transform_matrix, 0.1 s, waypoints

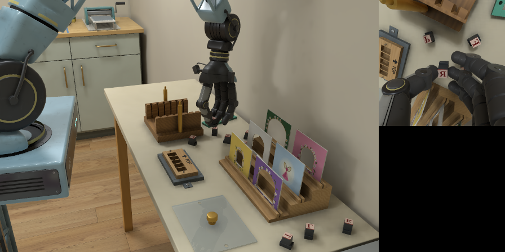R 578 303 900, -11 -15 -98, 86 48 -17, 13, tips 0 -17 177, 30 24 178, 0 19 180, -30 24 178. Camera 274 -733 1378, 19 88 -43, 98 -21 1
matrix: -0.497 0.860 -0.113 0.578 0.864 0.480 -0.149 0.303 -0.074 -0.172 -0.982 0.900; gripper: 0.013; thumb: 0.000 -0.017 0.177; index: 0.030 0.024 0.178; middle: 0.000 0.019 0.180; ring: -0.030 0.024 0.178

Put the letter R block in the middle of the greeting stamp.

matrix: -0.185 0.972 -0.147 0.556 0.980 0.172 -0.100 0.288 -0.072 -0.162 -0.984 0.901; gripper: 0.000; thumb: 0.000 -0.008 0.174; index: 0.030 0.023 0.178; middle: 0.000 0.003 0.175; ring: -0.030 0.023 0.178
